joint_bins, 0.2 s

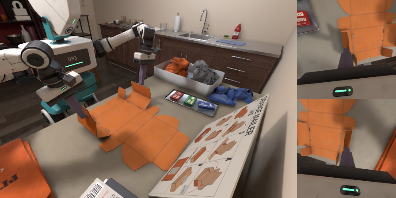R joints 114 46 -95 100 -65 89 -123, 449 -167 124, 1 22 -98, -4 -98 -22, 0. L joints 124 47 -111 96 -58 84 -137, 462 199 122, -1 -22 -98, -4 -98 22, 0. Torso joints 207. Base. Camera 904 -347 495, -48 67 -57, 81 59 2

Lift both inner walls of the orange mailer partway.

129 115 130 124 130 127 137 0 131 116 127 126 134 124 136 3 127 128 128 128
